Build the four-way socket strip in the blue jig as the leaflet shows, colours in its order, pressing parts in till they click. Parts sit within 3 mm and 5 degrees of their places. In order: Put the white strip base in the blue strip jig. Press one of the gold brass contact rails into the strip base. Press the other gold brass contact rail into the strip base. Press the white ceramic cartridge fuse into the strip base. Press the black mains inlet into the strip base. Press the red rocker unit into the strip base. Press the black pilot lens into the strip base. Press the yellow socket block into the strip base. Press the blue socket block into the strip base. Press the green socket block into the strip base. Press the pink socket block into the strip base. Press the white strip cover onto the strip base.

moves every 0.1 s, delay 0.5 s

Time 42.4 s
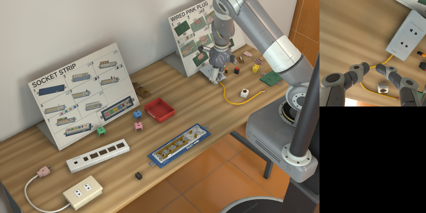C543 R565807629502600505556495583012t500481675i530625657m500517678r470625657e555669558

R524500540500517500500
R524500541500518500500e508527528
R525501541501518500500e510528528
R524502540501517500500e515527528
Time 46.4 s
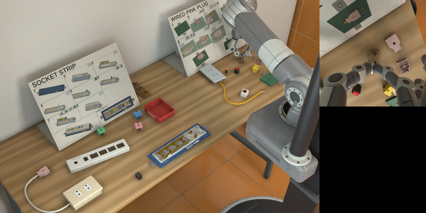C543 R597814682505600501599495512000t500486675i530605671m500510678r470606671e566703593

R476500453499494500500
R476500453499494500500
R475500452499494500500
R475500452499494500500
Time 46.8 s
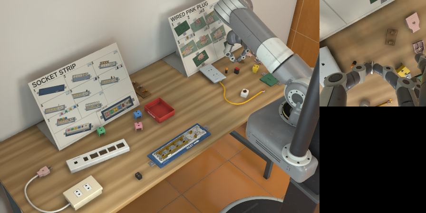C543 R587811663505600502598495521000t500486675i530596675m500510678r470599674e555691578

R476500453499494499500
R476500453499494499500e489487462
R475500453500493500500e491487462
R475500453500493500500
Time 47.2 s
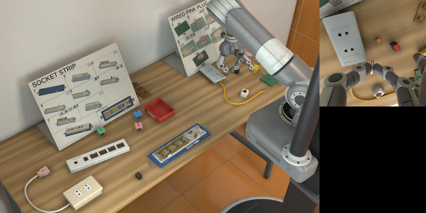C543 R576811641505600502595495530000t500486675i530594676m500510678r470596676e549681563

R476500453499494500500
R475500453499494500500
R475500452499494500500
R476500452499494500500
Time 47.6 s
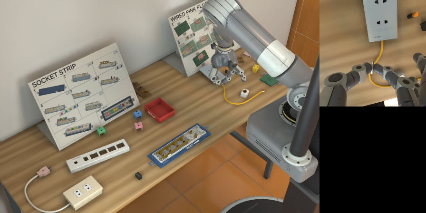C543 R565811620505600503592494539000t500486675i530594676m500510678r470596676e544674546

R476500453500494500500
R475500453500494500500
R475501453499494500500
R476501453499494500500e504498462
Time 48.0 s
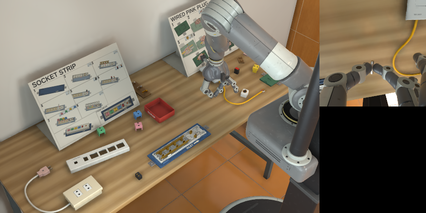C543 R553811599504600503587495548000t500486675i530594676m500510678r470596676e544668529

R478501457500494500500
R481502462500495500500
R485504470499496500500
R489506479
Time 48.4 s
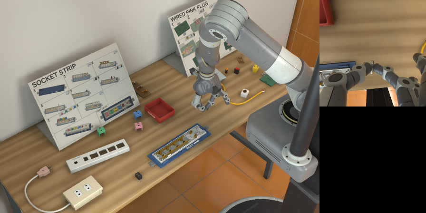C543 R542811578504600504582494556000t500486675i530594676m500510678r470596676e545665512

R494508488499499500500
R498509496
R500506500
R500502501
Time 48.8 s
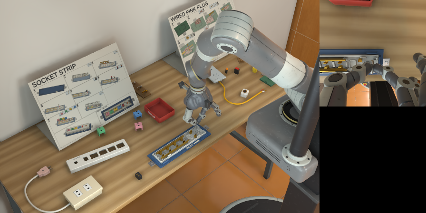C543 R532812559504600504578494563000t500486675i530594676m500510678r470596676e547665498

hold
hold
R501503500t500509497i500502499m500487495
R501506500t500515494i500503499m500479490r500502499
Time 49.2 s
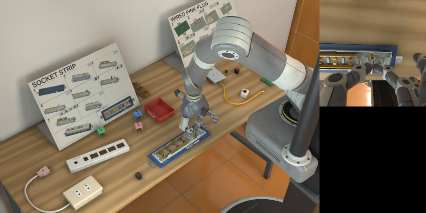C543 R530816555504600504577494564000t500486675i530594676m500510678r470596676e545667497

R501507501t500518492i500502499m500474486r500501499
R500506501m500473486r500499500
R500504500i500499501
R500503500t500513494m500479490
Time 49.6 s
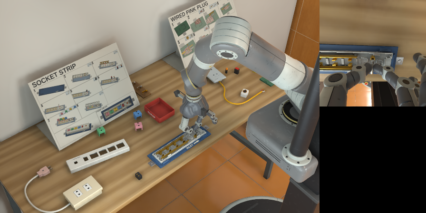C543 R530816555504600503577495564000t500486675i530594676m500510678r470596676e545667498

R500502500t500504498i500499500m500493497r500501500
Rt500499500i500500499m500501500
Rt500498500i500501499m500502500
Rt500497500m500502500
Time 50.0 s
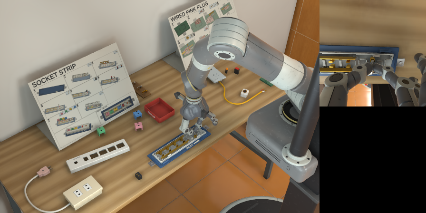C543 R530819555504600503577495564000t500487675i530596675m500509678r470596676e543669499

hold
hold
hold
Rt500501500
R500497500
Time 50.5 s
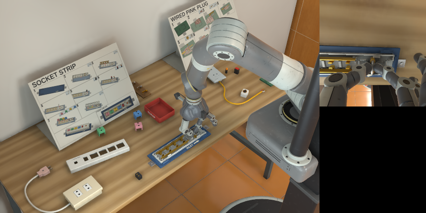C543 R530820555504600503577495564004t500485675i530597675m500512678r470597676e543669499

R500494500t500503501i500528482m500496500r500528481
R501494500t500503501m500495500
R501495500t500504501m500495500
Rt500505500m500496500
R500500500t500503499m500496499r500502498
R500503500t500509496i500498502m500487494r500496503
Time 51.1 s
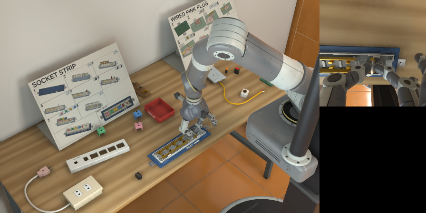C543 R530818555504600503577495564004t500485675i530602673m500512678r470601673e544668499

R500505500t500504498i500491508m500493497r500493506
R500507500m500495498r500492506
R500509500t500503499i500495504m500494498r500493505
Rr500494504
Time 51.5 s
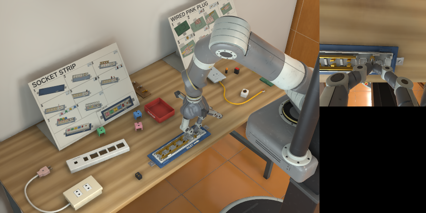C543 R531817555504600503577495564000t500488676i530624657m500508679r470624657e544667498

Ri500502499r500498502
Ri500500499
Rr500501500
Ri500501499
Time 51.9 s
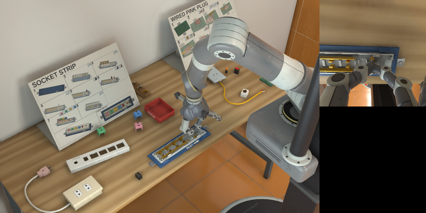C543 R531819555504600503577495564000t500490675i530616664m500505677r470616664e543669499

R500500500
R499493499t500503499i500505496m500495498
R497484497500498500500t500501499i500501500m500498499
R494478494500493500500t500495500i500503497m500505500r500504497
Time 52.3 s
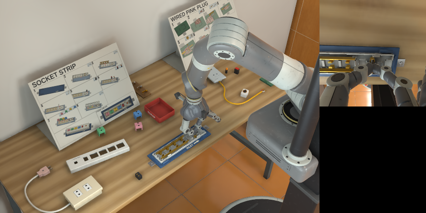C543 R531819555504600503577495564000t500490675i530616664m500505677r470614665e543669499

R489480489501484500500t500487500i500507495m500514500r500507494
R484486485500475500500i500508493m500514500r500508494
R481490482500469500500t500490500i500507494r500506495e511491494
R480493481500466499500r500504497
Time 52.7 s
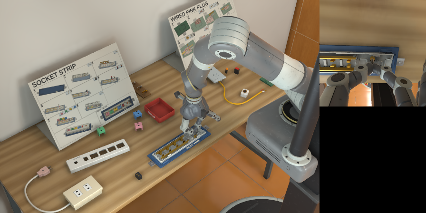C543 R530816555504600503576495565000t500490675i530615666m500507678r470615665e546666498

R481496480500465499500i500503498r500502498
R480497480500465500500m500501500
R480498480500465500500r500501499
R480499480500465500500r500503497
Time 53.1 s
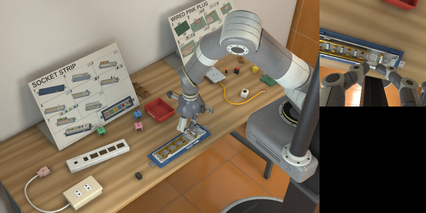C543 R523808549502600505548495587018t500478675i530622659m500520678r470623659e552660494

R480500480500466500500r500504496
R480500481500466501500
R480500481500466501500
R480499480500466500500r500504496
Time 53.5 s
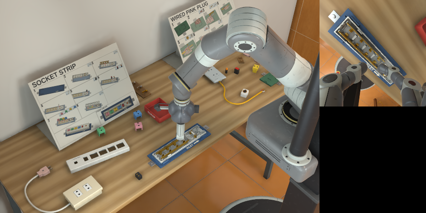C543 R514807540500600506495494600022t500476675i530625657m500522678r470622660e555658494

R480499480500465500500
R480500480499465500500e497502507
R480500481499466500500
R480500481500466501500
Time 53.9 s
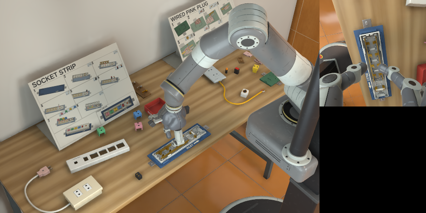C543 R505807531496600506444493582023t500476675i530625657m500522678r470622660e555657497

R480500481500465501500
R480501481500466500500
R480502481500466500500
R480502480499465500500
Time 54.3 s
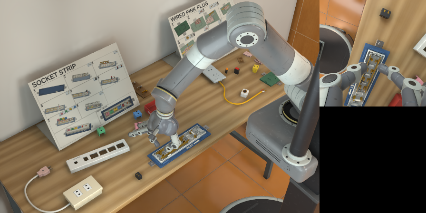C543 R496807522494600503409494541023t500476675i530625657m500522678r470622660e554658499

R480503481499466501500
R481505482499468501500
R482508482500473501500
R485511485500481500500e487514499
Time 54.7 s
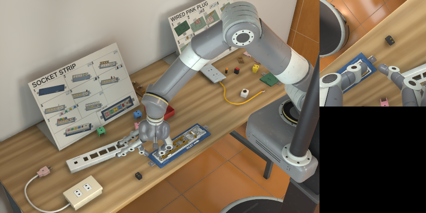C543 R486807513494600500401494487023t500476675i530625657m500522678r470622660e550660503

R491512491499490500500e489512498
R496511497e493508500
R500507500500500501500e497504501
hold
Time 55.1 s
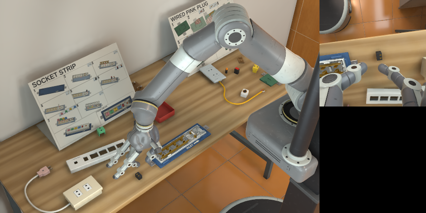C543 R478810505494600496419493442023t500476675i530625657m500522678r470622660e545665507

hold
hold
R500504500
R500509500
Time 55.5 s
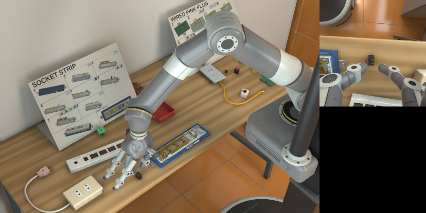C543 R475814502494600496425493435023t500476675i530625657m500522678r470622660e542669507

R501512500
R501513500t500503500m500496500r500503497
R500511500t500504500m500495500
R500509501
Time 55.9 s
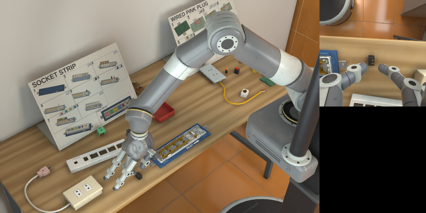C543 R475815502494600496425493435023t500476675i530625657m500522678r470622660e541669507

Rt500504500m500495500
R500501500t500504500m500495500
Rt500499501m500499500
Rt500511496i500498501m500482492r500502498
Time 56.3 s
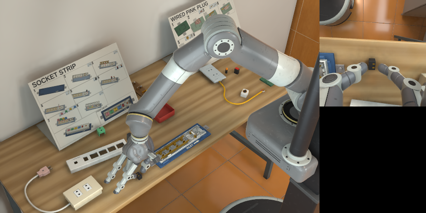C543 R475821502494600496425493435018t500478675i530625657m500519678r470621660e539673507

Rt500523489i500495504m500465480r500498501
Rt500532482i500493506m500454469r500495504
R500499500i500492506m500455470r500493505
R500493500t500531483i500492506m500454470r500495504
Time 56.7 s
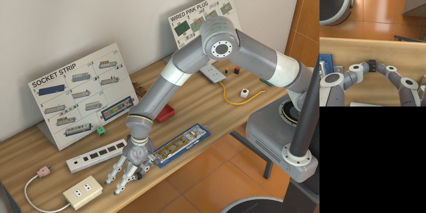C543 R475822502494600496425493435013t500480676i530625657m500516679r470621660e538674507

R501487501i500492506r500497502
R503480503i500492505r500499500
R507475507i500492505r500499500
R517475516i500492505r500496502
